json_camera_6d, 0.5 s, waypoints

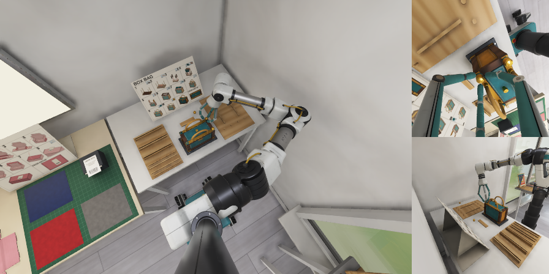R 5 -115 1084, -26 49 83, -50 67 -55, 26, tips 0 -19 199, 17 10 199, -17 10 199. Base. Camera 1120, 0 -36 -93
{"arm": {"position": [0.005, -0.115, 1.084], "rotation": [0.828, 0.556, -0.069, -0.497, 0.672, -0.550], "gripper": 0.026, "thumb": [0.000, -0.019, 0.199], "index": [0.017, 0.010, 0.199], "middle": [-0.017, 0.010, 0.199]}, "base": [0.000, 0.000, 0.000]}

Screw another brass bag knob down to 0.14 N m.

{"arm": {"position": [0.004, -0.116, 1.085], "rotation": [0.741, -0.452, 0.497, 0.617, 0.750, -0.239], "gripper": 0.026, "thumb": [0.000, -0.020, 0.199], "index": [0.016, 0.009, 0.199], "middle": [-0.017, 0.009, 0.199]}, "base": [0.000, 0.000, 0.000]}
